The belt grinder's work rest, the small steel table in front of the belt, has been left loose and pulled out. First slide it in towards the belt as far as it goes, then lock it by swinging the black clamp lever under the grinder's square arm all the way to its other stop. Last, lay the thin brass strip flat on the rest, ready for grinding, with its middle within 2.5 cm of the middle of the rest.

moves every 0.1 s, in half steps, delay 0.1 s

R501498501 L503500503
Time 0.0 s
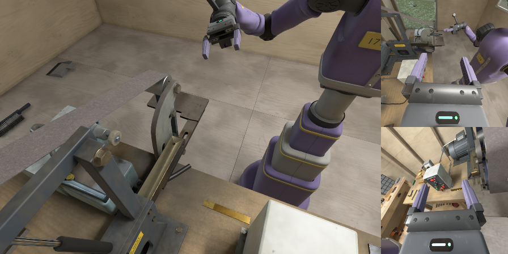C551 R516571365486513402411541519068e566592435 L615525297417515553554504584068e678554308

R501506504504502502500
R500518508511504501460
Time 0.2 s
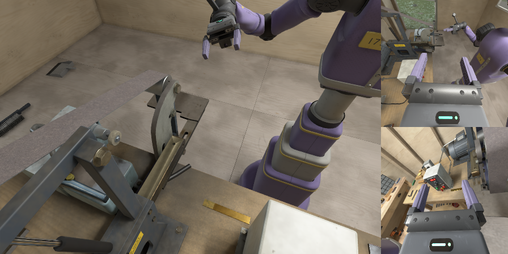C551 R516572366485515402411540520068e566591435 L615525297417515553554504584068e678554308

R496532514518508499460
R493548519525512501460
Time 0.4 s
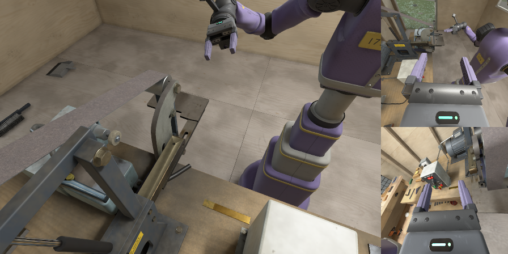C551 R515576367482521404411539525039e567590437 L615525297417515553554504584068e678554308

R487558525531514502461
R484562530533514500500
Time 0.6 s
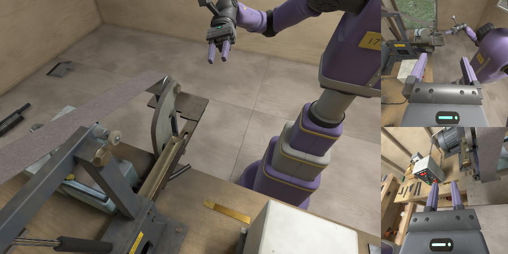C551 R514582369477532408413535534010e569589439 L615525297417515553554504584068e678554308

R481564533533514500500
R480564534533514500500
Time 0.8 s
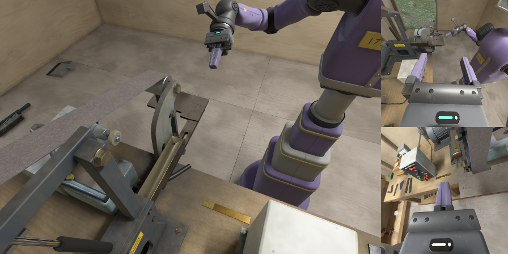C551 R511590373473543414415530543000e570587441 L615525297417515553554504584068e678554308

R480560534533514500500
R481558536533514500500
